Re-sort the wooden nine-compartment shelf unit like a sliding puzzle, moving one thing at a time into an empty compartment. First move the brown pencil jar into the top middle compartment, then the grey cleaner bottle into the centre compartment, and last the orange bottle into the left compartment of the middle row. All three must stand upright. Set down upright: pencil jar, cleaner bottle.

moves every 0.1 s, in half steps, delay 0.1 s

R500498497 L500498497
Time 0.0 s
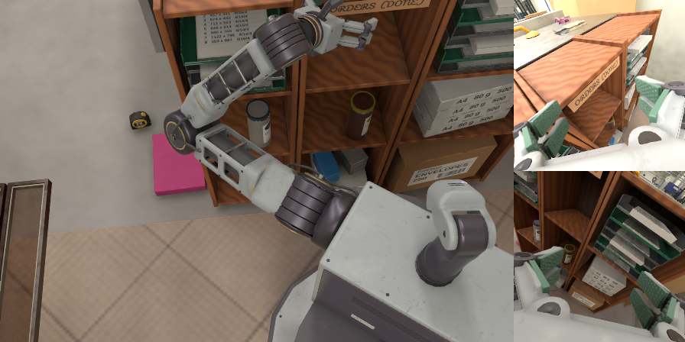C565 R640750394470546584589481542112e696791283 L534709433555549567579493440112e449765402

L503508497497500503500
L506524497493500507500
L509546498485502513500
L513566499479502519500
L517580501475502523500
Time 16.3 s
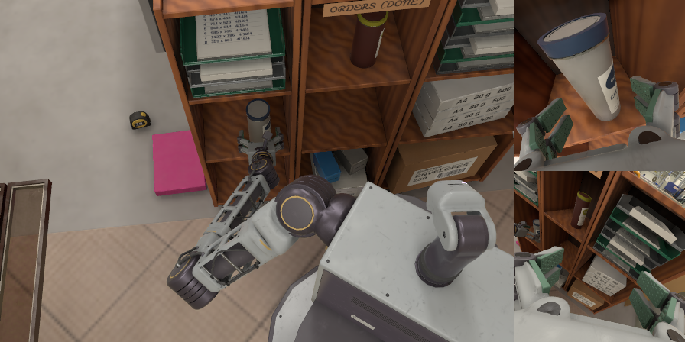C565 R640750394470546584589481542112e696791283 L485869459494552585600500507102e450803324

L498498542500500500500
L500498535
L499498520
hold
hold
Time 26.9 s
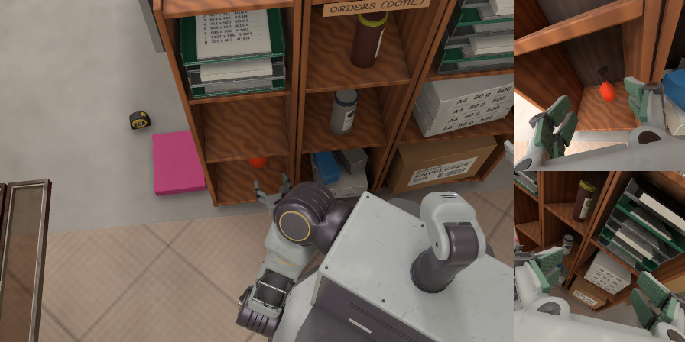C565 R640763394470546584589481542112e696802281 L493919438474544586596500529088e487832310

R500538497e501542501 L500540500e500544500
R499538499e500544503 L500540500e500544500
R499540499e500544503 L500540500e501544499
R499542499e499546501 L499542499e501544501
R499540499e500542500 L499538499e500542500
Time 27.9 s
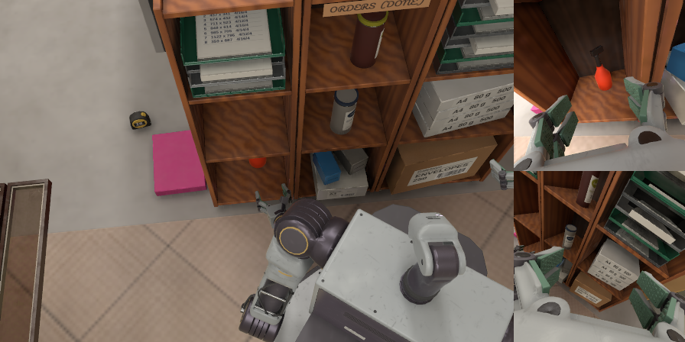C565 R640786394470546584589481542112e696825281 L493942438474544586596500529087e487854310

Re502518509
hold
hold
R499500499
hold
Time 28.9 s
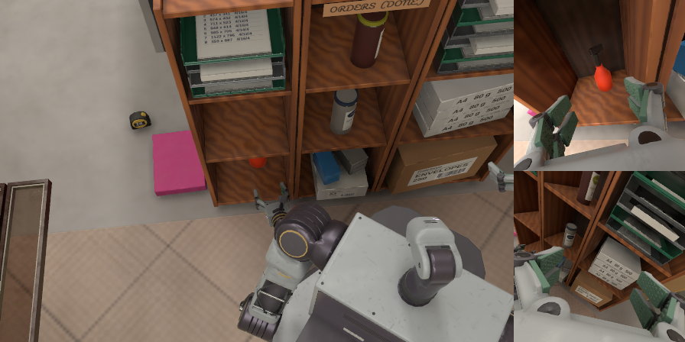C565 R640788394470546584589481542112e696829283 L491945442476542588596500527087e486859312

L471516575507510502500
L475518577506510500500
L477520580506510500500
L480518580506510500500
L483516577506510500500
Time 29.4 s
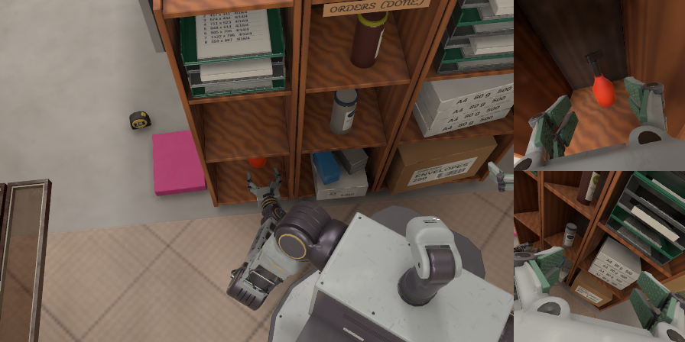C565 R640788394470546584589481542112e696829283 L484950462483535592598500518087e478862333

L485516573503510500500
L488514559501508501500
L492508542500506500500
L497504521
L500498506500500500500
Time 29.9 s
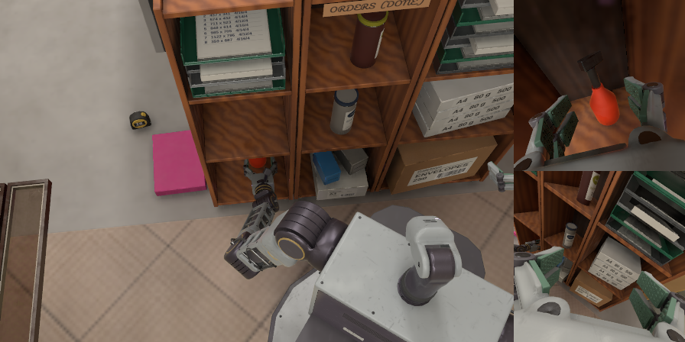C565 R640788394470546584589481542112e696829283 L481954477489533594599500512087e476862355

hold
hold
L496498517503502500496
L491500535504504499494
L488500549504504499500
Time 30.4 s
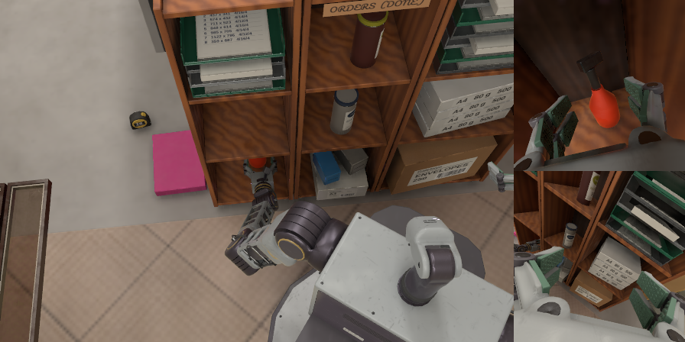C565 R640788394470546584589481542112e696829283 L480955480489532594599500511085e477861358

L489502550503504500500
L493500552
L493498549
L497498538
L498498531
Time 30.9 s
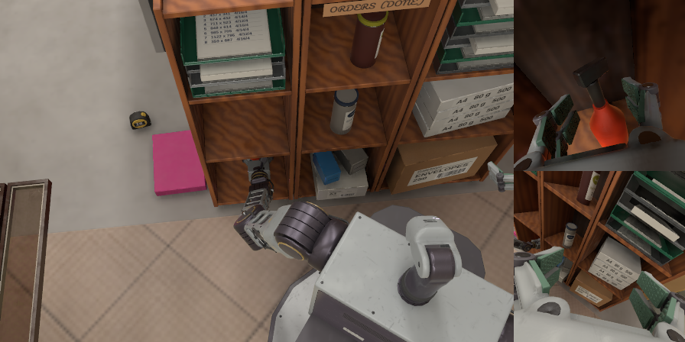C565 R640788394470546584589481542112e696829283 L478956492492530595600500509082e483859375

L499498517
hold
hold
L501496499500500500460
L500496500500500500460
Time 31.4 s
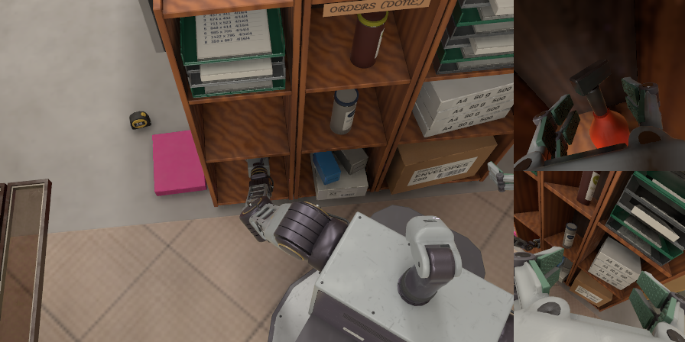C565 R640788394470546584589481542112e696829283 L477956497491530595600500509081e487858381

L500496500500500500460
L501496499500500500460
L501496499500500500473
hold
L500494497
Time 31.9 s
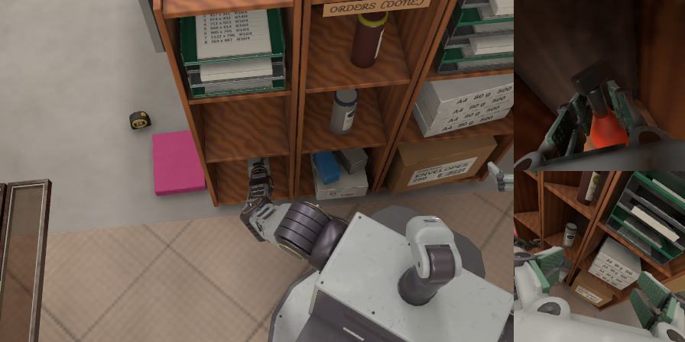C565 R640788394470546584589481542112e696829283 L477956497491530595600500509036e487858381

L500486494
L499476493
L499468496
L499470496
L500478497
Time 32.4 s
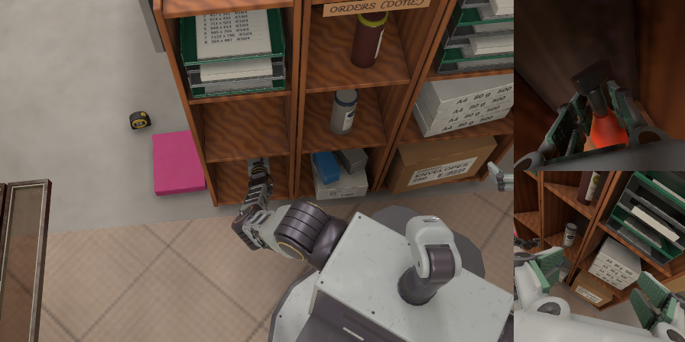C565 R640788394470546584589481542112e696829283 L477952495491531595600500509036e481859375

L500488497
hold
hold
L503494479501498499500
L505494458500494500500
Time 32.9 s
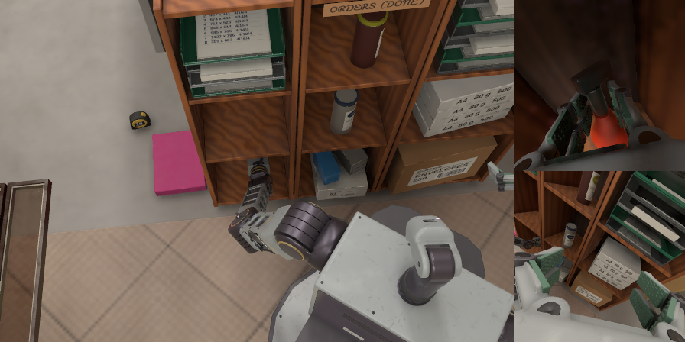C565 R640788394470546584589481542112e696829283 L478951495492530595600500509036e479858373

L508494428500492500500e492520416
L510492410503490500500e495520399
L510494394503488500500
L511490393501488501500
L511490390501488501500
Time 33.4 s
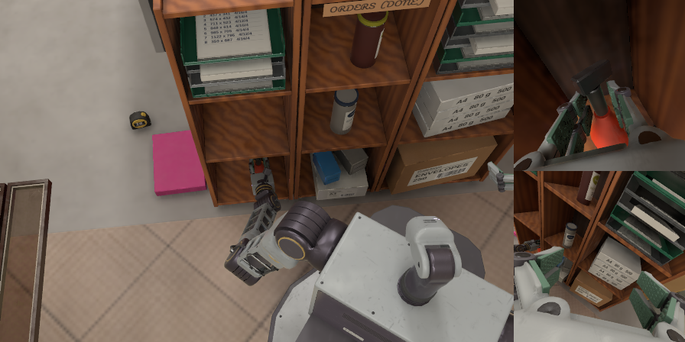C565 R640788394470546584589481542112e696829283 L480950473484531594598500517036e476862350

L513492392503490500500
L513490392503488500500
L513484394503486500500
L514466402500482500500e531486402
L511442420501478501500e541484402
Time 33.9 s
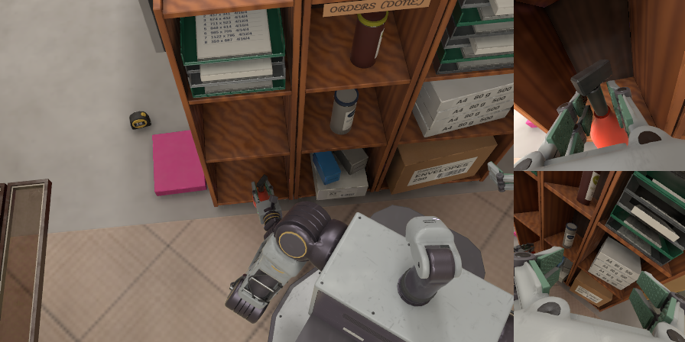C565 R640788394470546584589481542112e696829283 L483948445473530591596500529036e478861324

L510416442503474500500e552484408
L506398465503472500500
L504388486501472501500
L502388496501474501500e530488468
L501388499503474500500e496490487
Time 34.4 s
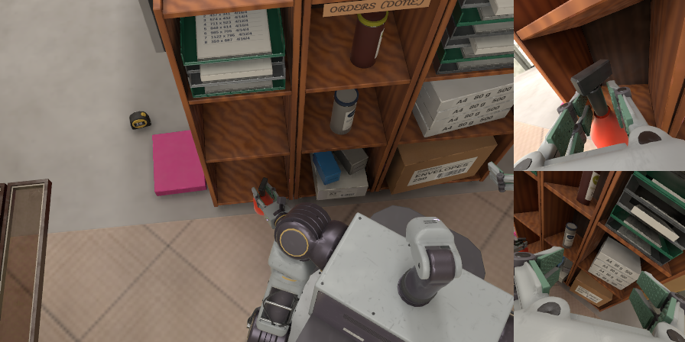C565 R640788394470546584589481542112e697829283 L485924434452531582586501550036e492856302

L504388499503474500500e493494495
L506390500503474500500e496502504
L504388502503476500500e497506511
L504386504503476500500e506512516
L503386506501476501500e499516528
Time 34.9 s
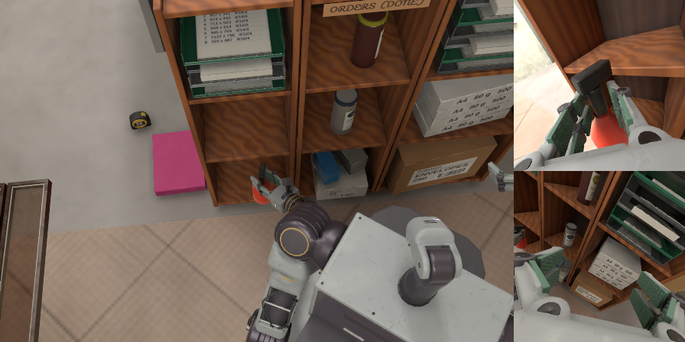C565 R640788394470546584589481542112e696829283 L486895433435531569573500569036e491855300

L503388506501478501500e504520534
L502386509503478500500e522526537
L499390511503478500500
L496394520503482500500
L484410539501490501500
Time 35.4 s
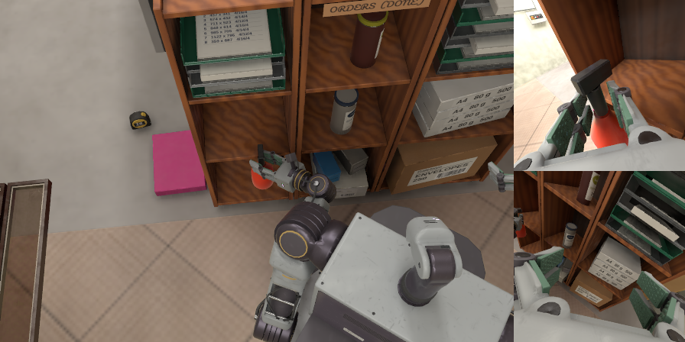C565 R640788394470546584589481542112e696829283 L486866435422531555558500582036e496860307

L473432557
L464460573501506501500
L460484581501514499500
L457498584501518499500
L459504583500520500500
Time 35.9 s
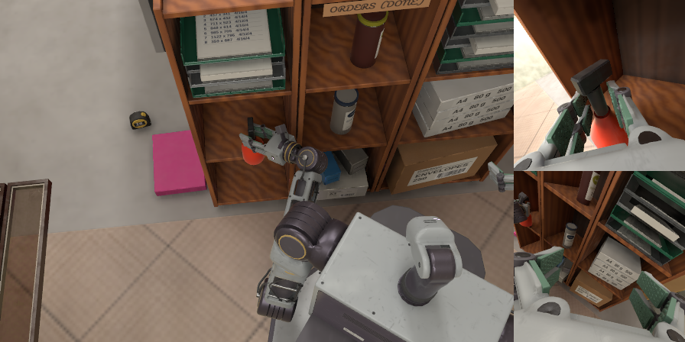C565 R640788394470546584589481542112e696829283 L477855452424530557560500580036e497867325

L459504580501520501500
L462506574501518501500
L471512558500514500500
L482518537
L492520515500504500500
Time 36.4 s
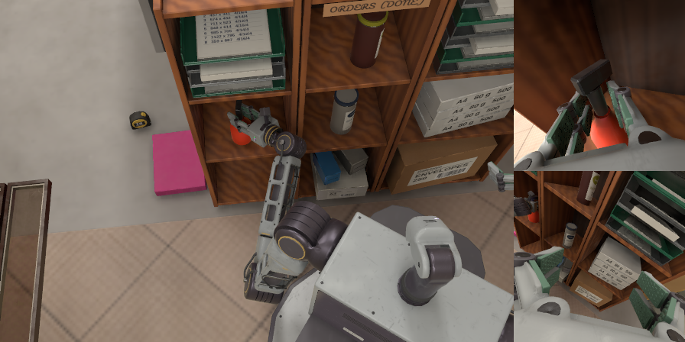C565 R640788394470546584589481542112e696829283 L468857471432530567570500571036e488866336

L498516504
L500508497500502500500
hold
hold
hold
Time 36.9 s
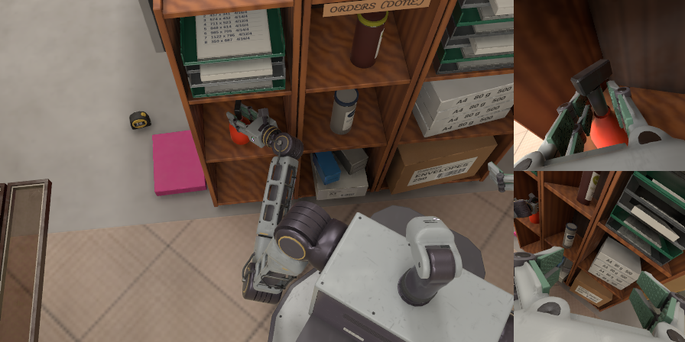C565 R640788394470546584589481542112e696829283 L467860472433529568571500570036e487866336

L500502500499500499525
hold
hold
hold
hold
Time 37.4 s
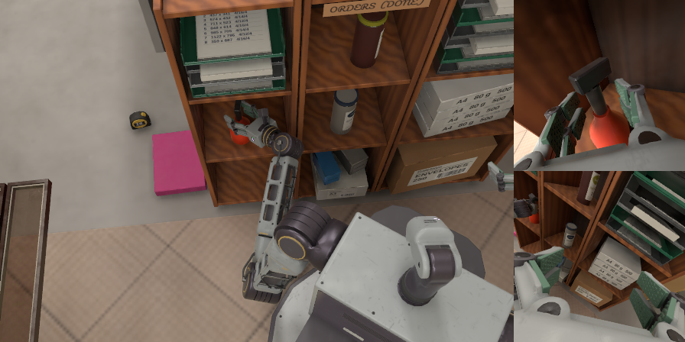C565 R640788394470546584589481542112e696829283 L467861472433530568571500570062e487866336

hold
L508496490
L520494477
L537490461
L551490446
L556490431
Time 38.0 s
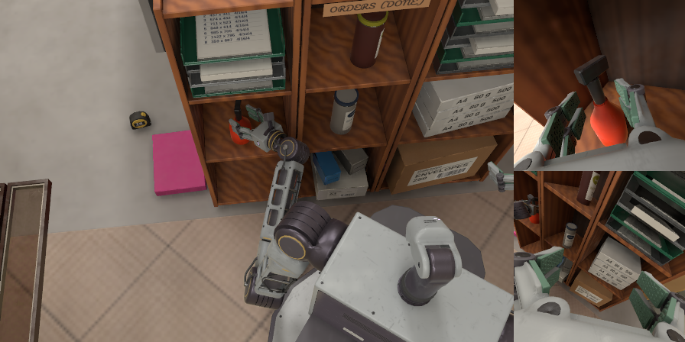C565 R640788394470546584589481542112e696829283 L473860467433530568571500570062e489866333

L559488420
L558488415
L554490416
L545492430
L532494449
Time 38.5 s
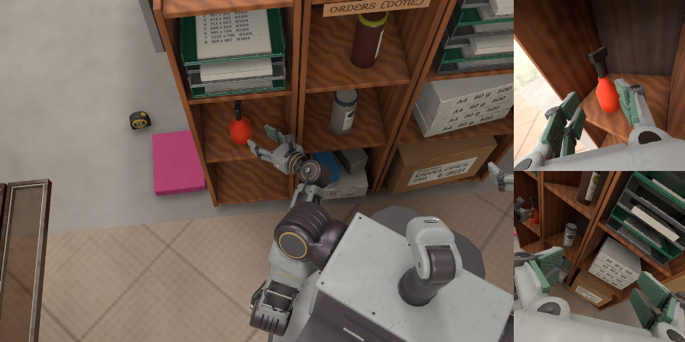C565 R640788394470546584589481542112e696829283 L488858446434530568572500570062e493863315

L519496470
hold
L500498497
hold
hold
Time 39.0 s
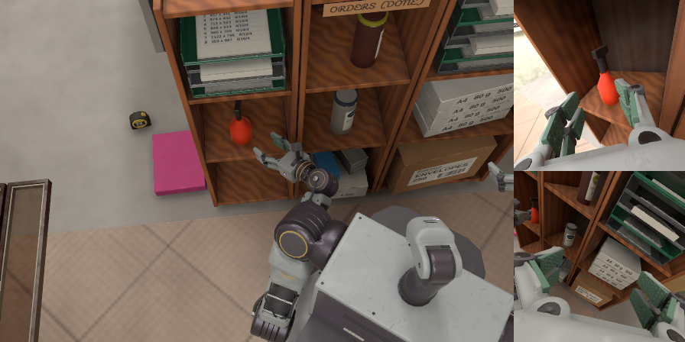C565 R640788394470546584589481542112e696829283 L491857441433530568571500570062e494861309

hold
hold
hold
hold
hold
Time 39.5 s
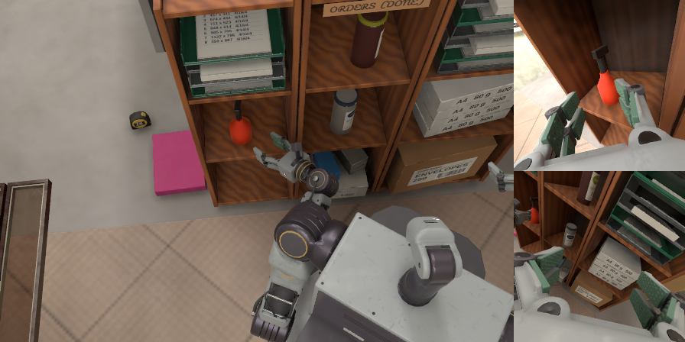C565 R640788394470546584589481542112e696829283 L491857441433530568571500570062e494861309

done
